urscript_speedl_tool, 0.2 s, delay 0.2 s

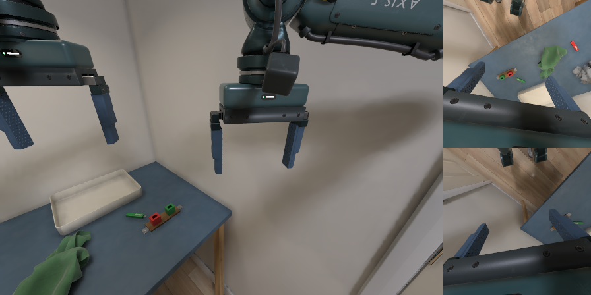R 54 132 228, 0 100 0, -99 0 -16, 110. L -231 86 223, 0 100 0, -99 0 -16, 110. Base. Head -9 25. Camera 572, 0 42 91, 100 0 0

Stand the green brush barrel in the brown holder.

speedl(in_tool([0.000, 0.000, 0.000, 0.00, 0.00, 0.00]), a=5) # right
rq_move(0) # right
speedl(in_tool([0.000, 0.000, 0.000, 0.00, 0.00, 0.00]), a=5) # left
rq_move(0) # left
set_base([0.041, 0.051, -0.27])
set_head([0.00, 0.00])
